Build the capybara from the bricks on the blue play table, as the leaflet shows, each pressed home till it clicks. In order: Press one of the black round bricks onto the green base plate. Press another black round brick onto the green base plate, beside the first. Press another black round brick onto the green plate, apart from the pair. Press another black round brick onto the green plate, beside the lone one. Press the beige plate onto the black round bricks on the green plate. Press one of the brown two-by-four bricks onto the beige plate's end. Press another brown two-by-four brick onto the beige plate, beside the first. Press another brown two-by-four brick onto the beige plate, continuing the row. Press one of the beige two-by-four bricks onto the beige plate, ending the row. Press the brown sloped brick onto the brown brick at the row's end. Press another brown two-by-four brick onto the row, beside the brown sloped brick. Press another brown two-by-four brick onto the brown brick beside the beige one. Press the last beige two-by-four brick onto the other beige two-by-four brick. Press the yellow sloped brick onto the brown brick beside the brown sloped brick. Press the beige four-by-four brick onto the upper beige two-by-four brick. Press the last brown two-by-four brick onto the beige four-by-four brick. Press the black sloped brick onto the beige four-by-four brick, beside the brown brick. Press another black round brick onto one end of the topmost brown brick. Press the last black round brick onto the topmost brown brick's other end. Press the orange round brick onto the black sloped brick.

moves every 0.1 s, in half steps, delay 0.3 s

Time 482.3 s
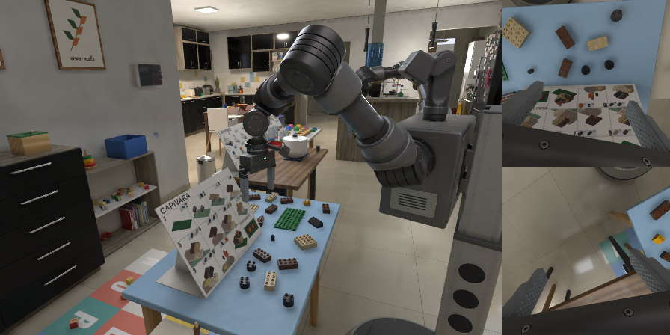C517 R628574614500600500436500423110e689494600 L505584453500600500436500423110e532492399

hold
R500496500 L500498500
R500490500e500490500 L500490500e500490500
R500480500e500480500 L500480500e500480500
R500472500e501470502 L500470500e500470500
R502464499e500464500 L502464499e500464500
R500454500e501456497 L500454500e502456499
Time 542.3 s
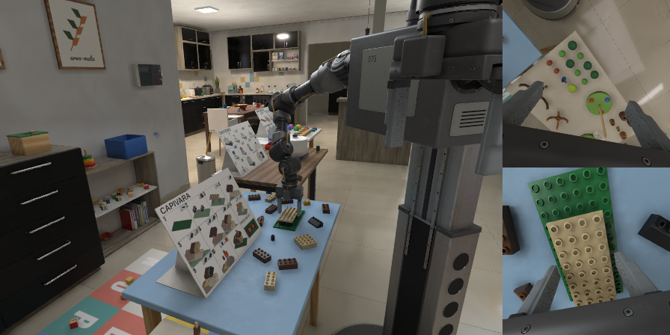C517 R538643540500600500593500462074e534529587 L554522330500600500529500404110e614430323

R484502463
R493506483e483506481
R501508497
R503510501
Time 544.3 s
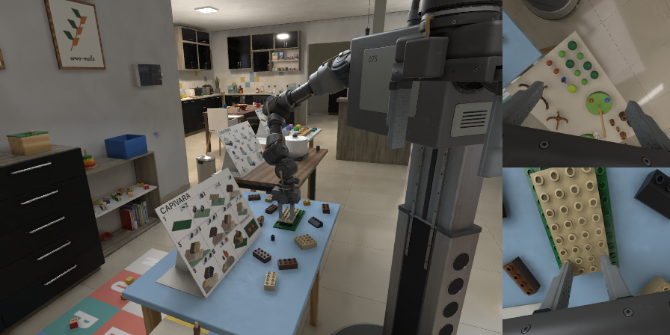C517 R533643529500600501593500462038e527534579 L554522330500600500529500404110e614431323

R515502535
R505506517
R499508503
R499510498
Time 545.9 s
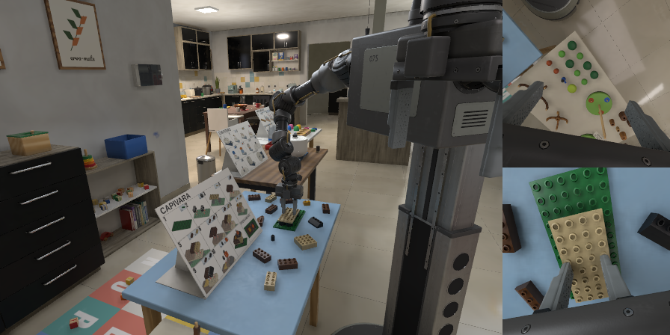C517 R538644540499600500593501462038e534530587 L555522329500600500529500404110e614430323

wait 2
R501524502
R501504502
R501494502
R500492500
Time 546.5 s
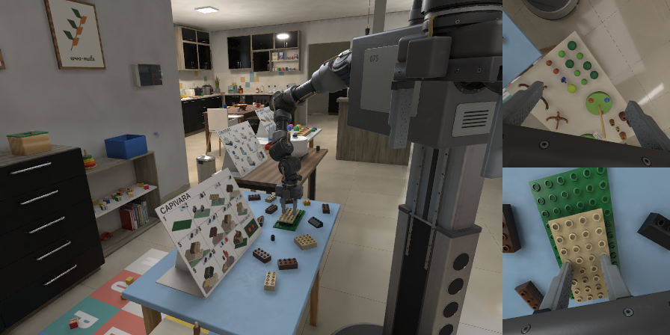C517 R538644540500600500593501462038e534530587 L555522329500600500529500404110e614430323

hold
hold
hold
hold
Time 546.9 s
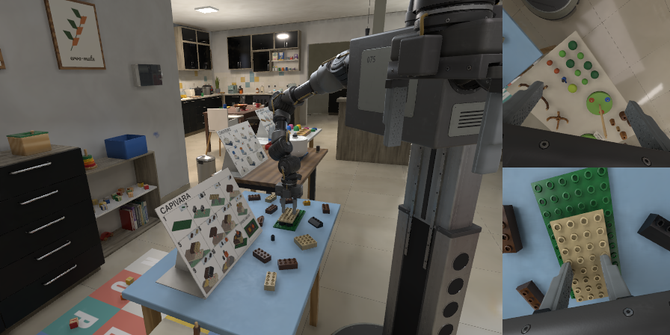C517 R538643541500600500593500462038e535529588 L554521330500600500529500404110e614430323

hold
R499502503
hold
hold
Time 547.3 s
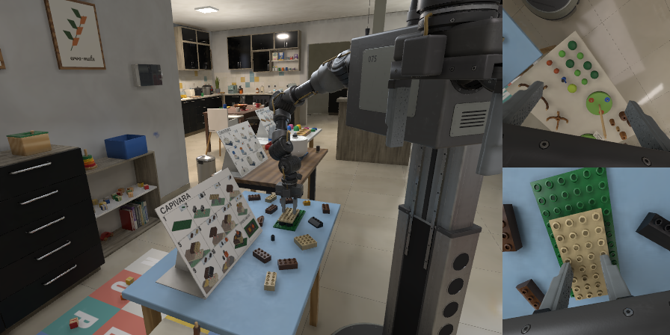C517 R538643540500600500593500462038e535529588 L554522330500600500529500404110e614430323

hold
hold
R498480501e495484504
R497458497e495474509
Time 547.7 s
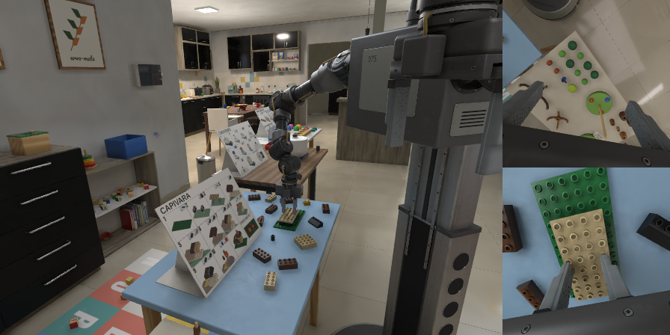C517 R538643540500600500593500462038e535529588 L554522330500600500529500404110e614430323

R491460480500504500500e486484497
R484480457500508500500
R471496432499514498500
R460506413499518498540
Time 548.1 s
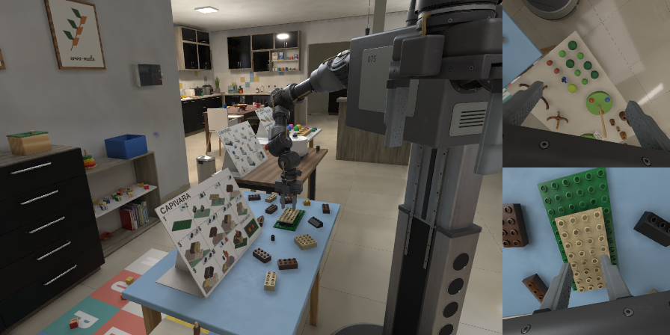C517 R537637540499600500592501462038e534526589 L554522330500600500529500404110e614430323

R456508403500520500540
R455504402502520499540
R456500399502520499540
R456502399500520500527e447522401
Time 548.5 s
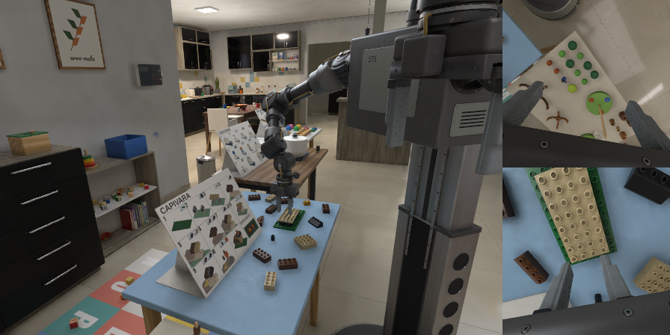C517 R529637522500600499587500450041e523533576 L554522330500600500529500404110e614430323

R456504403500520500500
R455506402500520500500
R458506403500518500500
R458504403500518500500
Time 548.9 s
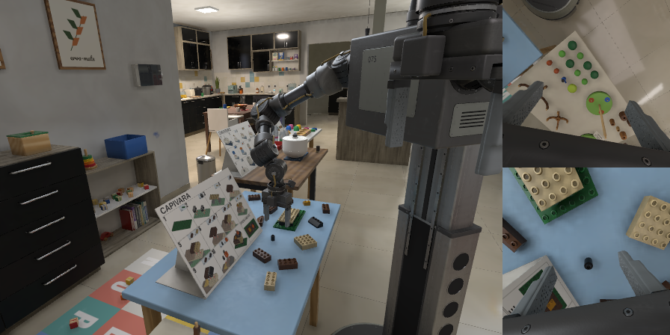C517 R519637501500600500579500438083e512538556 L554522330500600500529500404110e614430323

R459500411501518502500
R466500421501516502500
R476506445500512500500
R487514469
